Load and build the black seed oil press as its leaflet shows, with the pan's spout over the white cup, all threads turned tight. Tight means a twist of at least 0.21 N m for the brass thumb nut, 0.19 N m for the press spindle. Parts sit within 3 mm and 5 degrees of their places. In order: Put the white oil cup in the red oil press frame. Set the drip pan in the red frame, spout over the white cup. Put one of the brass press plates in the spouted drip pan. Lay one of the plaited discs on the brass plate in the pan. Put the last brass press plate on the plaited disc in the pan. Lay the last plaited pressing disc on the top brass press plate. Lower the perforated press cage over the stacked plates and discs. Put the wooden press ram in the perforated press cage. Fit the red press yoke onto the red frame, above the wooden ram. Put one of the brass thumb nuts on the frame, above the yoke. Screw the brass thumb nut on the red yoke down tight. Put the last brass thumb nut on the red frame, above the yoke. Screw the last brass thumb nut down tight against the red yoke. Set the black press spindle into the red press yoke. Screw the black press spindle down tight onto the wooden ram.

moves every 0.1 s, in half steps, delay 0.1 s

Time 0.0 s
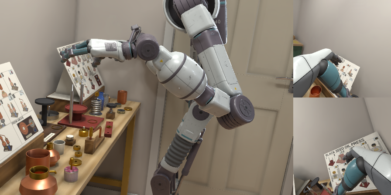C515 R451586758465548419407490534119t521486652i530630654m506630655e582625753 L446564584432556546568527568119t521513652i530370654m506370654e597602597

hold
R502502497499498497500e504500512
R507504493498496492500e510498530
R517516485498494485500e527492555
R525532475498492477500e547484584
R535556470495490474500e571474606
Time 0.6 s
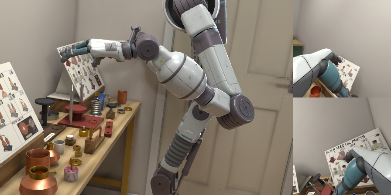C515 R454588755472550418405498531119t521486652i530630654m506630655e585624759 L446564584432556547568527568119t521513652i530370654m506370654e597602597

R543574480497490475500e571470589
R503506502498498499500 L501498510
hold
hold
hold
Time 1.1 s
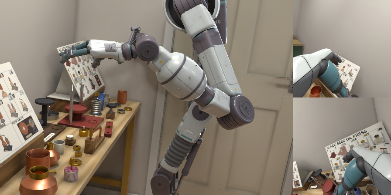C515 R455591752476550417404502529119t521486652i530630654m506630655e589623765 L446565583432556547568527568119t521513652i530370654m506370654e597602597

hold
R501500506e495502490
Re488504474
Re483506466
Re484506469
hold
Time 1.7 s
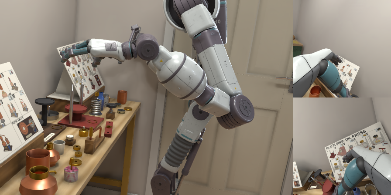C515 R456591753476550417404503529119t521486652i530630654m506630654e587623760 L446564585432556546568527568119t521513652i530370654m506370654e597602597

hold
hold
R501502503
R500500500 B499501499
B495504494
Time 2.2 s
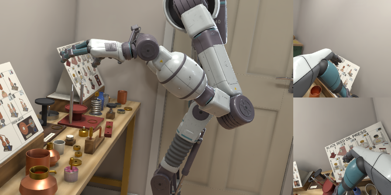C515 R456591753476550417404503529119t521486652i530630654m506630655e586624758 L446564584432556546568527568119t521513652i530370654m506370654e597602597

B487509486
B479516478
B471522470
B464528463
B459532456
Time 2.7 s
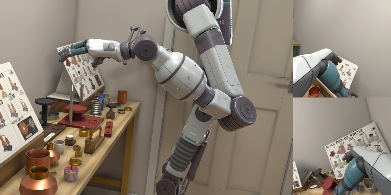C515 R465591751471550418406503535119t521486652i530630654m506630655e596624749 L445564584435557550572527564119t521513652i530370654m506370654e598602587

B456535452
B453537449
B452539448
L501500498 B452539448
B454537450
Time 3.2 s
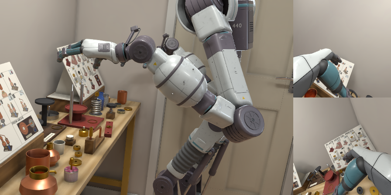C515 R494591743457550425414503551119t521486652i530630654m506630655e622624717 L445564581445557561583527550119t521513652i530370654m506370654e595602558

B457534454
R498502503 B461531458
B467526464
B473521471
B480515479
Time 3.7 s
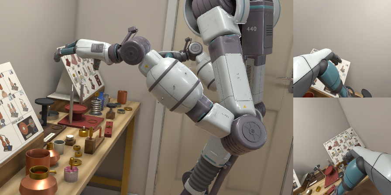C515 R519590729445550433424502565119t521486652i530630654m506630655e642624684 L444564578456556570590527535119t521513652i530370654m506370654e588602531

B488509487
hold
hold
hold
hold
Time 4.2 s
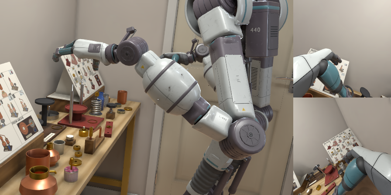C515 R525590726442550436427502568119t521486652i530630654m506630655e645624675 L444564578459556572591527532119t521513652i530370654m506370654e586602524

hold
R502510497499502502500e514498497 L498506499496504500500t500499500i500501500m500501500
R502524501497506501500e533494492 L496514507490506501500t500496501i500504501m500504500
R505548503493510500500e561488486 L493526515482512503500t500493501i500507501m500508500
R511568502491516504500e585480480 L491532518476518504500t500491501i500509501m500510500
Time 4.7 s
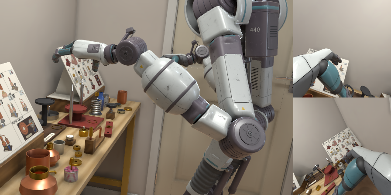C515 R525593726441549436428503569119t521486652i530630654m506630655e649623674 L443566579460559570592528529119t521512652i530372654m506371654e585601523

R520592498489520503500e610472475 L491540518474520505500t500490500i500510500m500511500
R529602495489524503500e619462475 L489540517472520506500t500489500i500510500m500511500
R538604493489526503500e616454473 L491538518472522506500t500489500i500510500m500511500
R546610491490526501500e586460445 L491542518471524505500t500489500i500510500m500511500
R552602488493526500500e571460439 L491540518472524506500t500489500i500511500m500511500
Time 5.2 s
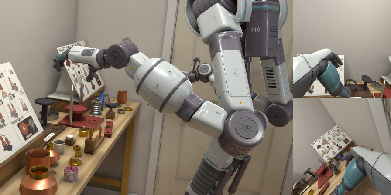C515 R531616726429542443441509580119t521486652i530630654m506630654e676615669 L441576583469573561593536504088t522496653i530388655m506388654e580593511

R556596483494524499500e565460444 L490542515472522506500t500497500i500501500m500501500
R556582483495520497500e549466448 L492540514474524507500t500489500i500505500m500503500
R549568486496516495500e530474448 L494538513474524507500t500499500i500502500m500502500
R535544489499512497500e525478468 L494538513474524507500t500498500i500504500m500504500
R521526492499508497500e521484489 L494538513474526507500t500494500i500504500m500504500
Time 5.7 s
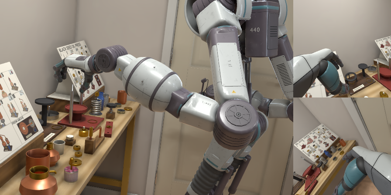C515 R544639723420540456458515590119t521486652i530630654m506630654e690606655 L439588587476585546588539474066t522483653i530398655m506397655e571582499

R509514496e513492499 L494540513476526508500t499500500i500501500m500501500
R503504499e503498499 L494536513475526510500t500501500
L494534510476526511500
L495536508478526510500
L495536508478526510500
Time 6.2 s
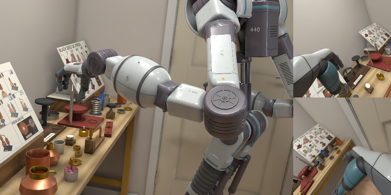C515 R547643722419541459461516591119t521486652i530630654m506630654e693603654 L438598590477592531575537445065t521484653i530400655m506399655e560571490

L495536508478528510500
L496536507478528510500
L496534507479528511500
L496532507479528511500
L494532506480528509500
